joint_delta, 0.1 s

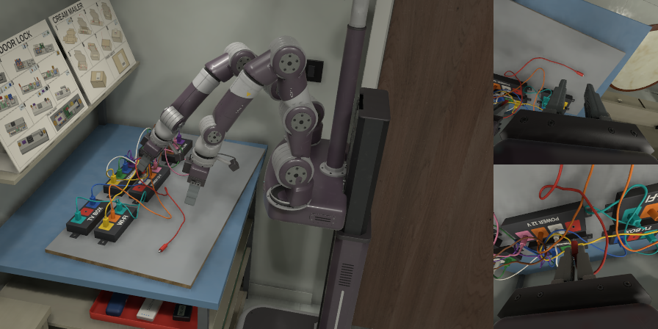R joints -32 46 -2 93 -46 26 77, 562 44 139, 50 -6 -87, 11 99 0, 12. L joints 17 1 3 142 8 20 -19, 332 264 202, 24 3 -97, -10 100 0, 36. Torso joints 746. Base. Camera -16 1504 1074, 13 -85 -51, -98 -19 6

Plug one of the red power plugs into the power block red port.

R504513518496452470543496 L500499500500500500499500 B500500500
